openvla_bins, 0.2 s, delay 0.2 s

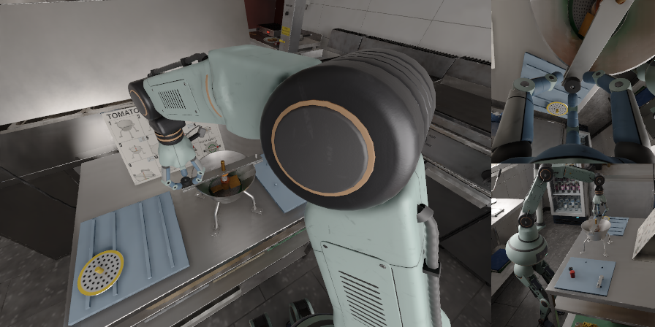R -174 45 545, 0 71 71, 40 65 -65, 36, tips 0 -26 147, 23 13 147, -23 12 147. Base. Camera 632, 0 -70 -71

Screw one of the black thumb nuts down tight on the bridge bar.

128 128 128 128 132 132 42 128 130 128 126 127 128 128 128 128 128 128 128
